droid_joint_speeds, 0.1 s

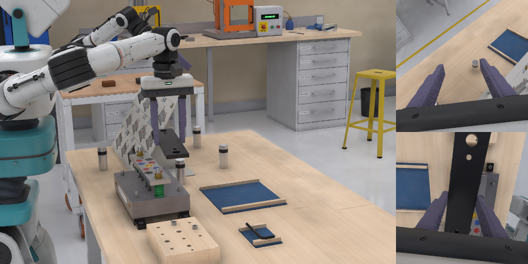R joints 120 52 -106 99 -71 95 -47, 454 -272 213, 0 0 -100, -100 -5 0, 56. L joints 93 61 -65 114 81 -70 -153, 556 192 322, 67 -37 -64, -48 -88 0, 72. Torso joints 375. Base. Camera 307 -1744 636, 14 95 -27, 99 -16 -3

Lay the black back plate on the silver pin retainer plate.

[0.04, -0.18, 0.13, 0.56, 0.11, -0.15, 0.46, 0.64, 0.01, -0.01, 0.00, -0.01, 0.00, -0.01, 0.00, 0.44, -0.003, 0.000, 0.000, 0.00]
